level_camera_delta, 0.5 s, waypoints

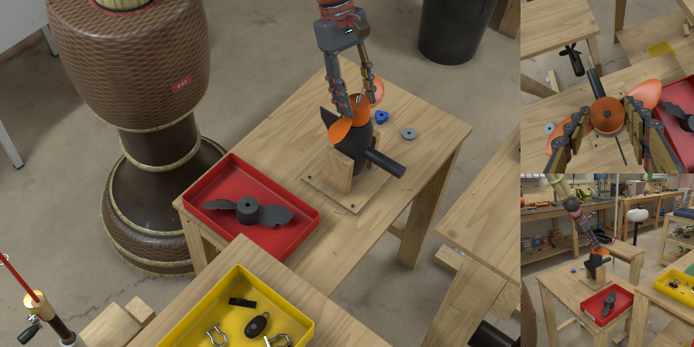R 159 902 834, 24 89 -39, -87 1 -50, 50. Camera 1162, -3 81 59, 100 4 0

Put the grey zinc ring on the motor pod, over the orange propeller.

R499503499500500500516
